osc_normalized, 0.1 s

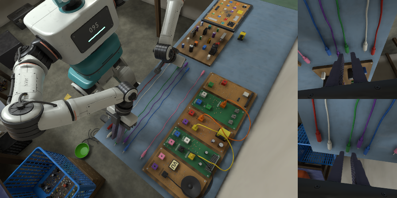R 408 -279 44, -1 -57 -82, 100 -2 0, 18. L 421 242 44, 1 57 -82, -100 2 0, 18. Base. Camera 681 -287 745, -34 32 -89, 81 58 -10

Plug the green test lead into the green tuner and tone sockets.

[0.000, 0.000, -0.011, 0.000, 0.000, 0.000, 0.71, -0.002, 0.002, -0.008, 0.003, 0.001, -0.014, 0.71, 0.000, 0.000, 0.000]
